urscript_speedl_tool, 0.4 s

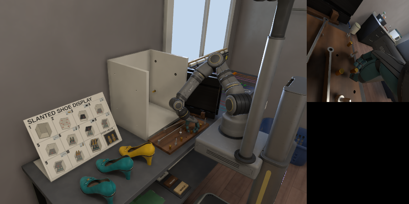R 239 735 1079, 1 100 0, 100 -1 6, 22, tips 12 22 104, 20 57 105, 5 57 105. Base. Camera 773, 1 45 89, 100 -2 0

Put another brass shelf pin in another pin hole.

speedl(in_tool([0.000, 0.000, 0.000, 0.00, 0.00, 0.00]), a=5)
rq_move(217)
set_thumb([0.000, 0.012, 0.000])
set_index([0.000, -0.013, 0.000])
set_middle([0.000, -0.013, 0.000])
set_base([0.000, 0.000, 0.000])
